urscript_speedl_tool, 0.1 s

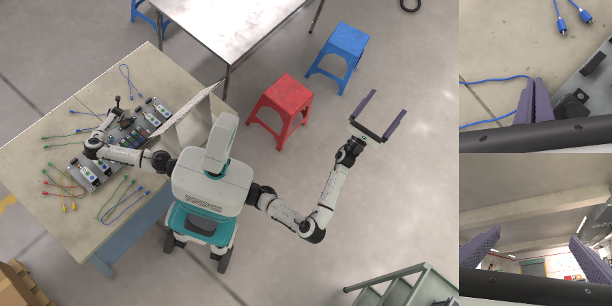R 702 1134 782, 47 -63 62, 87 23 -43, 128. L -425 1974 1165, -10 86 49, 98 0 19, 3. Base. Camera 1995, 9 90 43, 99 -10 0

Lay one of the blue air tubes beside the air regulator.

speedl(in_tool([0.000, 0.000, 0.000, 0.00, 0.00, 0.00]), a=5) # right
rq_move(0) # right
speedl(in_tool([0.000, 0.000, 0.000, 0.00, 0.00, 0.00]), a=5) # left
rq_move(212) # left
set_base([0.000, 0.000, 0.00])
